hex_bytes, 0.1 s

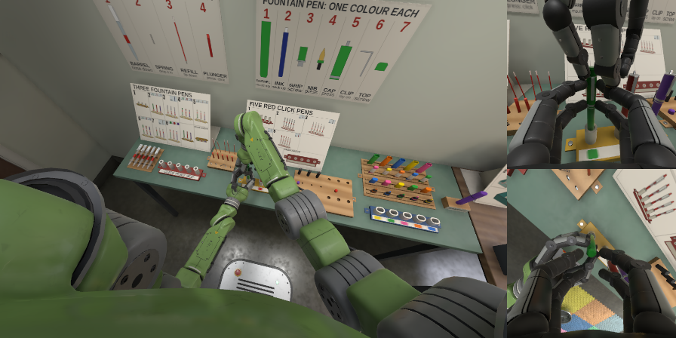R -14 691 427, 0 100 0, 82 0 58, 22, tips 18 -19 147, 18 19 147, -18 19 147, -18 -19 147. L -27 737 435, 36 2 93, 93 0 -36, 10, tips 18 13 146, 18 -13 146, -18 -13 146, -18 13 146. Base. Camera 840, 0 86 52, 100 0 0

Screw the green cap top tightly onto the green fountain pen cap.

7FF8078028017FE79AD38800800800800800800800800800800800800800800800800800800FFF800800800800800800800800800800800800800800800
